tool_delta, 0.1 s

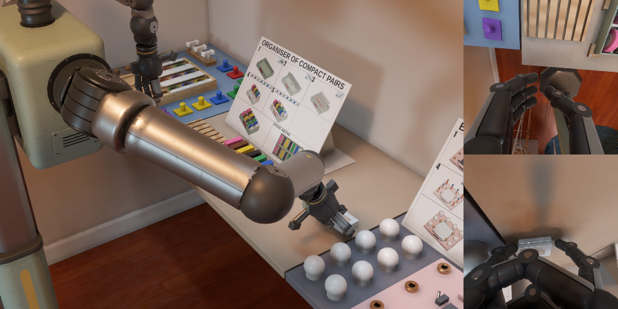R 226 1000 1213, 39 84 37, -61 -7 79, 61, tips 0 -48 142, 23 -44 48, 0 31 147, -23 -45 45. L -260 853 1612, 0 100 0, 54 0 -84, 10, tips 0 15 145, 23 -13 147, 0 -13 147, -23 -13 146. Base. Camera 1020, -2 55 84, 100 3 0

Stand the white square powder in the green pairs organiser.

R501500501500500500499t500502499i500501500m500500500r500500499 L500500500500500500499t500499500i500500500m500500500r500500500 B500500500
